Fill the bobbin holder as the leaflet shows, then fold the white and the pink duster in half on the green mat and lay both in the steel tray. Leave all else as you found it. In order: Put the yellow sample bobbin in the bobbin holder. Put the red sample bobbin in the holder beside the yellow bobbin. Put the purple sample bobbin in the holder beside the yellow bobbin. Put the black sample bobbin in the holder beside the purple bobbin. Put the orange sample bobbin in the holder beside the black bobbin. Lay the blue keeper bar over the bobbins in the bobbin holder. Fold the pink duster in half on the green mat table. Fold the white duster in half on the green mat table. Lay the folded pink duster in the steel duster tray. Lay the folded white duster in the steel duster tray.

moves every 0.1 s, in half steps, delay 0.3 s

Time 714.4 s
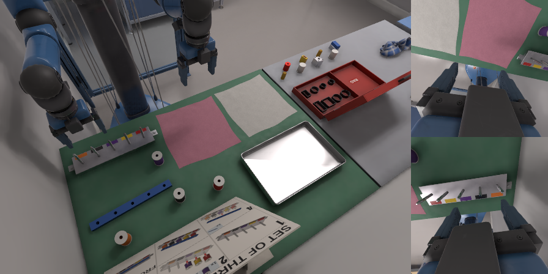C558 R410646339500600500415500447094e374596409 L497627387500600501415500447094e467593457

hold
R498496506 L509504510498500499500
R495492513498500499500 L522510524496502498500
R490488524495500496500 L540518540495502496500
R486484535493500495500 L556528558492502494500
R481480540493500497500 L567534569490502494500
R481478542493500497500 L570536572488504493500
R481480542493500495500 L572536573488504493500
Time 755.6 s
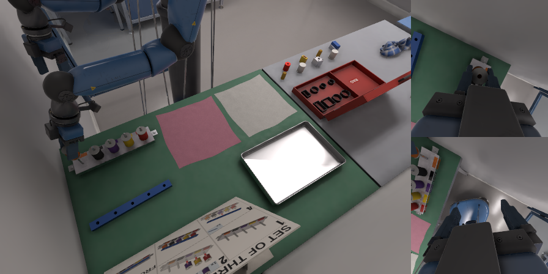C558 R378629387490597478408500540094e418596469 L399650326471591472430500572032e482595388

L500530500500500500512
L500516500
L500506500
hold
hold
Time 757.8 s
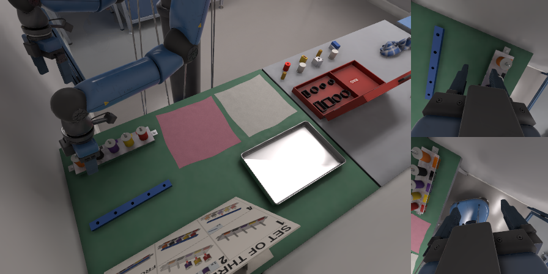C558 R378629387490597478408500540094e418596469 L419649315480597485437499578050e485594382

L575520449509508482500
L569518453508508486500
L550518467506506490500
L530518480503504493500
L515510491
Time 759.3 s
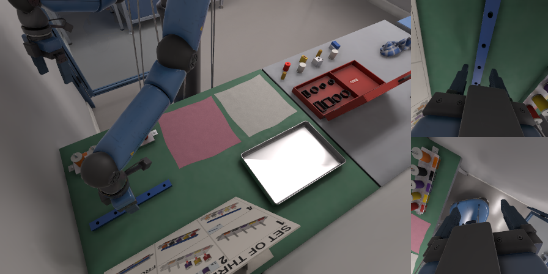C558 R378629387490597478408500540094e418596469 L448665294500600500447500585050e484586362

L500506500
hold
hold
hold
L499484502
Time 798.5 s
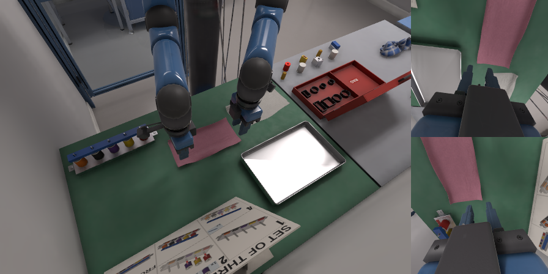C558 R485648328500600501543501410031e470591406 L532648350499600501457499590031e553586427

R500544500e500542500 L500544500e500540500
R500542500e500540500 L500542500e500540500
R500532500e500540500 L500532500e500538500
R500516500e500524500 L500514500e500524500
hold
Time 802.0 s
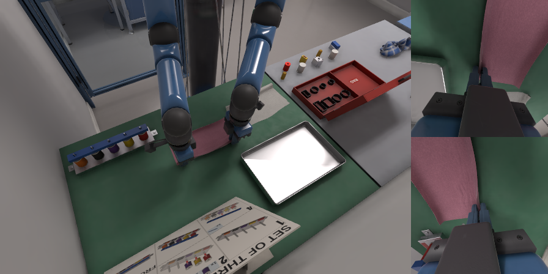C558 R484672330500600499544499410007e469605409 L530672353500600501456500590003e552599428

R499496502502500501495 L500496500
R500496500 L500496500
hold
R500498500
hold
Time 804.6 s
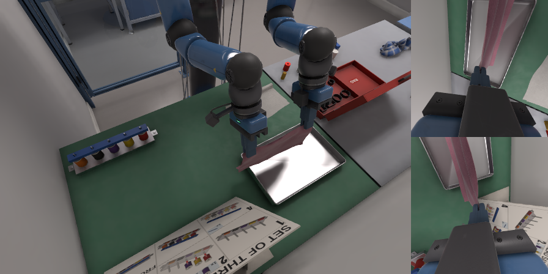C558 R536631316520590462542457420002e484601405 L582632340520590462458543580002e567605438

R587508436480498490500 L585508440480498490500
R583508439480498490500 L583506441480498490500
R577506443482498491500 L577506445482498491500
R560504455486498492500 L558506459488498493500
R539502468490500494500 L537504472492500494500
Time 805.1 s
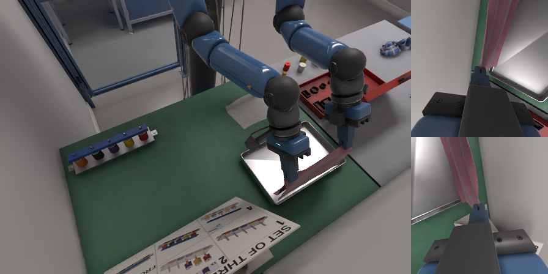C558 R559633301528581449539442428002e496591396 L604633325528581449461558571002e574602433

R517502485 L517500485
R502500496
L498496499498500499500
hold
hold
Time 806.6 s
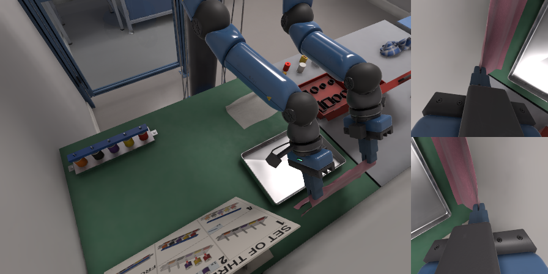C558 R573635290533573441536432436002e506579387 L618635315533574441464568564002e578599427

R477542540506498502500 L477542540506498502500
R467538554510498506500 L467538554510500506500
R463534563512500507500 L463534563514500508500
R465536564514500508500 L465536564516500509500
R467544560515500511500 L467544560515500511500
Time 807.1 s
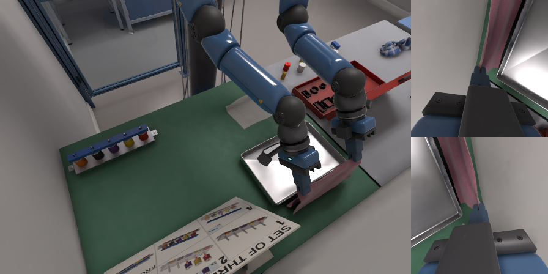C558 R569644297532576443537435434002e503584391 L614644322532576444463565566002e576602432

R470550552517500511500 L470550552515500511500
R473554545518500509500 L472554547516500509500
R474552543514500508500 L474552543514500508500
R473550545514500508500 L474548543514500508500
R474538548510500506500 L472538547512500507500
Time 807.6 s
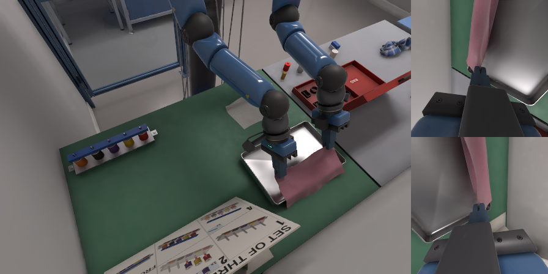C558 R561655312526585454542447426002e496594401 L606655337526585454458553574002e573606442

R471530549508500506500 L473530549508500506500
R475522544507500503500 L475520544506500502500
R482514534506500502500 L480514533504500502500
R489508517 L490508520504500502500
R496504505
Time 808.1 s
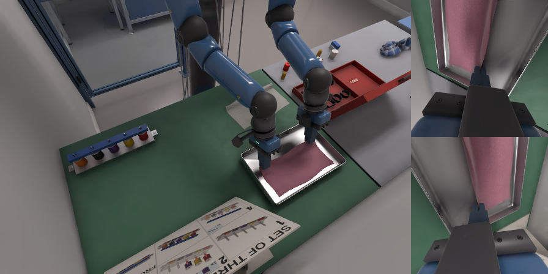C558 R553668326520591465545459420002e492599407 L598668351520591465455540580002e571609449

L500502500
hold
hold
R499498502500500500518 L500498500500500500518
hold
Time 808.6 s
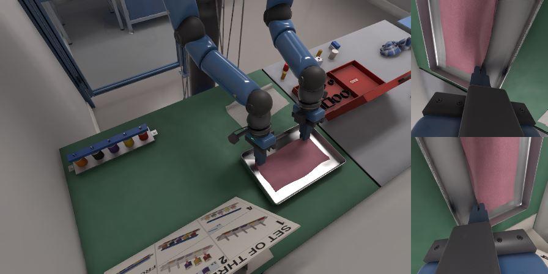C558 R551669329519592466545461420002e490601410 L596669355519592467455539580002e570610453

hold
hold
hold
hold
R499494502 L498494504
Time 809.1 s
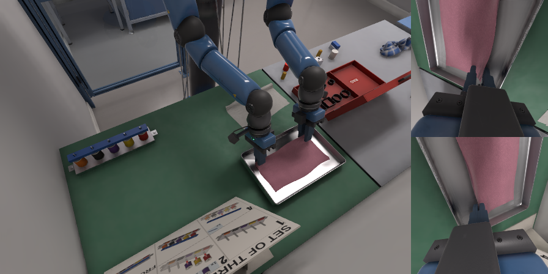C558 R551669329519592466545461420005e490601410 L596669355519592467455539580020e570610453

R497478507 L494478508
R491460518500500500503 L491460516500502500503
R483440530504500502500 L486440529501502503500
R479434545507500505500 L477434545507500505505
R471454570510500506500 L471454570512498507500
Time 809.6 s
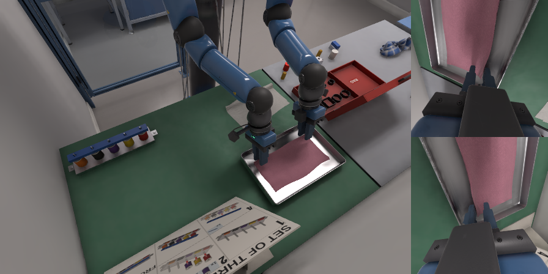C558 R551666330519592466545461420023e489602411 L595666356519592467455538580020e570610454

R465480590514500508503 L466480594514498508500
R463496600516498509500 L464496604516498509500
R464506602518498509500 L463504606518498509503
R464510602517498511500 L463508606518498509500
R464510602517498511503 L463510606517498511500
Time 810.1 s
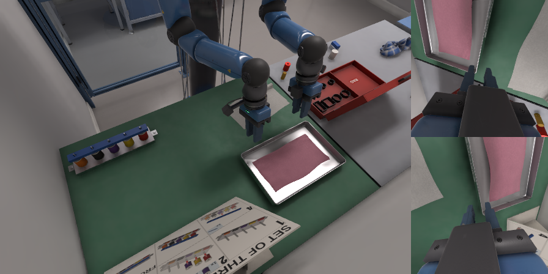C558 R544654346515595473547469417026e482607421 L589654371515595473453531583025e567612465

R464508604518498509500 L465510607517498511500
R463508601518498509500 L465508605516498509500
R465508596517498511500 L466506598516498509500
R470508583514498508500 L469506585514498508503
R479506561510498506500 L479506563510500506500
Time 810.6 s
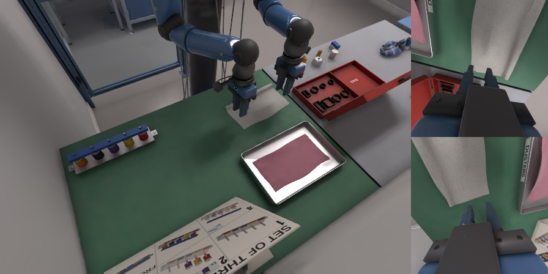C558 R535656374507599488550486415029e472611434 L580656401506599489449513585028e564611486

R487504538508500506500 L486504540507500505500
R493502517 L493502517
L498500504
hold
hold
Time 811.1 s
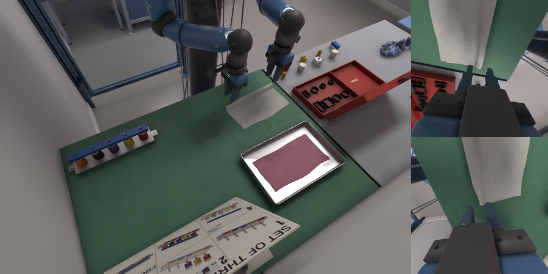C558 R528657394500600500552500415029e465612441 L573658422500600500448500585031e563608501

hold
hold
R504518500500496500500 L498518499500498500500
R507538499500494500500 L496538500500494500500
R505550498500496500500 L496550500
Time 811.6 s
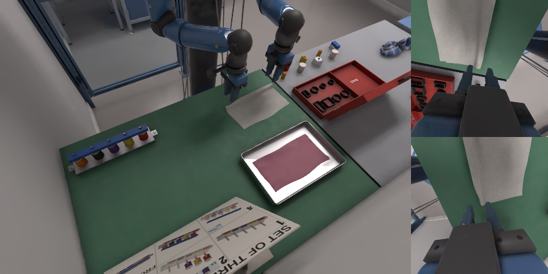C558 R527657394500600500552500415029e465612441 L573658422500600500448500585031e563608501

R503554497500496500500 L497554501500496500500
R501546498 L497546501
R500532500 L498532499
R500516500 L501516498
R501504498 L501504498
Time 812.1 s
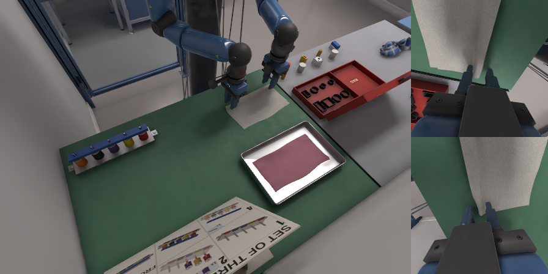C558 R529669394499600500556501417029e465612441 L572669422500600500444500583031e563607502

R504506495 L504504495
R506506492500500500494 L508504492502500501492
R506506490 L506504490
R506504490502500501487 L506504490500500500484
R506504490 L508504490
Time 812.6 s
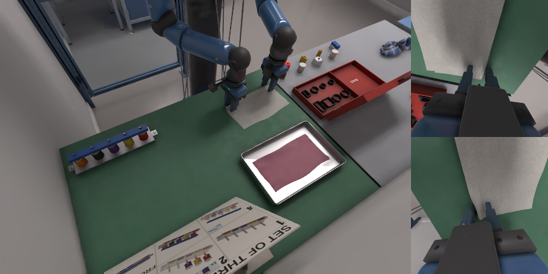C558 R529672393500600499555500417029e466612441 L572672422500600500444501583031e563608501

R506506492 L507504494
R502506496500500500492 L505506493502500501492
hold
R501504498502500501494 L503506493497500501494
R501502498502500501494 L503502493497500501494
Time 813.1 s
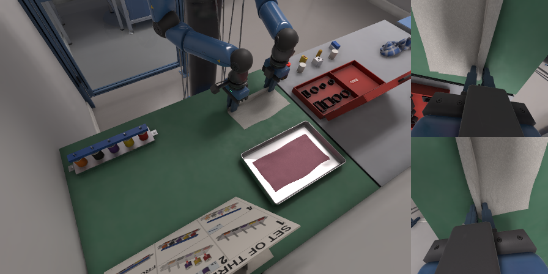C558 R531672391500600499556500417012e467612440 L573672420500600500444500583012e563608499

R499500497502500501495 L502502494
R499498497500500500495 L502502494
R499496497500500500495 L502502496
L501502498
R500498500 L501504498500502500500
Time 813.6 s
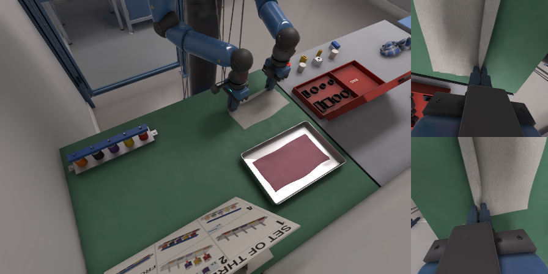C558 R531671391500600500556500417010e467612439 L573671420500600500444500583006e563608499

L501506498500502500490
L498506499500500500500
hold
hold
hold
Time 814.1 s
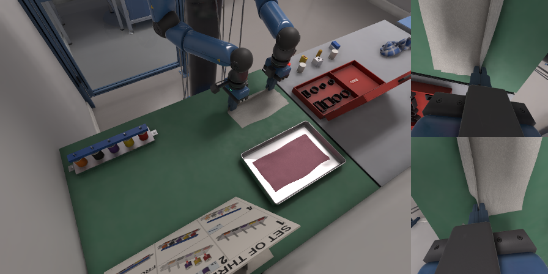C558 R531671391500600500556500417003e467612440 L574670419500600500445500583004e563608498

R501480498 L497486501
R501454492498500499500 L500460496500500500500
R507430479493500495500 L506432481493500495500
R511414468489500491500 L511412468488500493500
R513406458485500489500 L513404458487500490500
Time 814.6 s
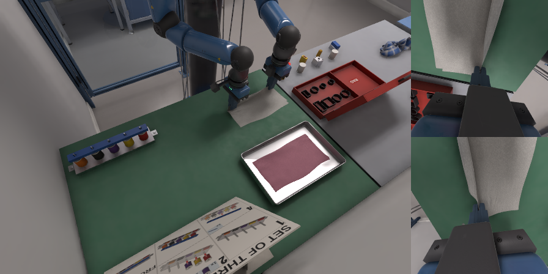C558 R531669391500600500556500417003e467612440 L573669419500600500445500583002e563608499

R514404450485502489500 L514406450485500489500
R513414436485502489500 L516414435483502489500
R512428423482502491500 L516428418483504489500
R513446410484504491500 L518446404485504489500
R519464402485504489500 L522464394487504490500
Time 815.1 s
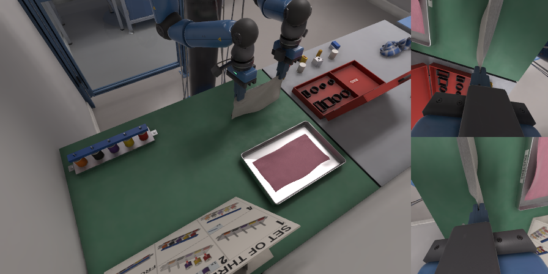C558 R533645381508599489555486417003e470611437 L576646410507599489445513583002e564610493

R529480399487504490500 L531478394487504490500
R537490400488504493500 L540488398488502493500
R544496404489502495500 L547496401488502493500
R549500408489502495500 L551502402490502494500
R553502409490502494500 L555504404489502495500
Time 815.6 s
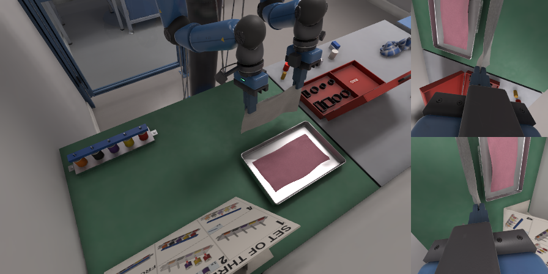C558 R539632353517595473549469419003e479609425 L583632380516595474451531581002e566612469

R553506409492502494500 L554506405491502496500
R553506409492502494500 L554506405492502494500
R554506410492502494500 L554506405492502494500
R553506414492502494500 L554508412492502494500
R549506418492502494500 L550506417491502496500
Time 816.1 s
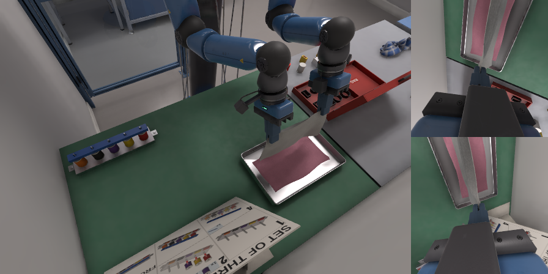C558 R552632327520591465546460421003e491601409 L597632353520592465454540579002e571608448

R539504438493502495500 L539504436493502497500
R526502459 L526504457494500498500
R512502481 L513502479496500498500
R503500497498500499500
hold
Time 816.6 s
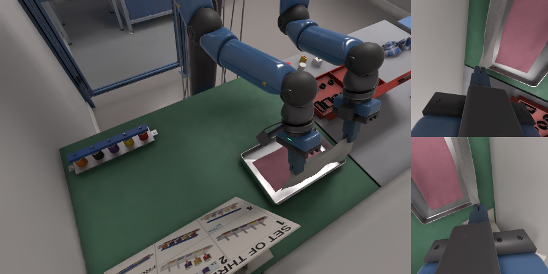C558 R565634305523588459543453423003e501587394 L610634330523588459457547577002e577601431

hold
hold
hold
hold
R500500500
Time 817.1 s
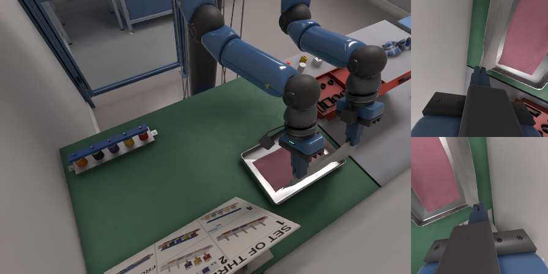C558 R565634304524588458543452423003e503584391 L610634329523588458457548577002e577600429

R500500500
hold
hold
hold
hold
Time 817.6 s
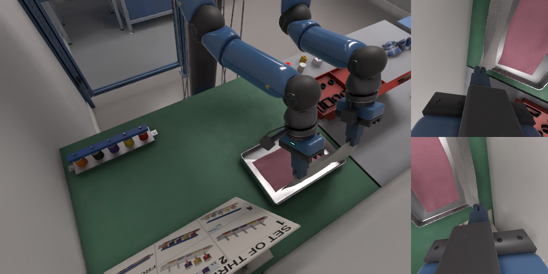C558 R566634304523588458543452423003e503584391 L610634329523588458457548577002e577600429

hold
hold
R500516500 L500516500
R500532500 L500532500
R498542504 L498542504
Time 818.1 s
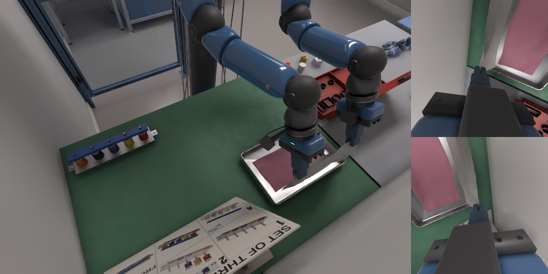C558 R566634304523588458543452423003e503584391 L610634329523588458457548577002e577600429

R493544512 L493546512
R479540535 L479540535
R467532560502500501500 L467530558502500501500
R460534572 L460532572
R458538571503500503500 L457538573504500502500
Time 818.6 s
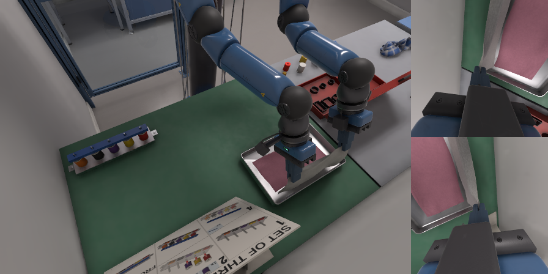C558 R565644305523588458543452423003e502585392 L609644331523588459457547577002e577601432

R464550561507500505500 L463550563506500502500
R474558548507500503500 L474558548507500503500
R480560537507500503500 L481560535508500506500
R484554528507500505500 L484554528507500505500
R488542519505500504500 L488542519506500502500
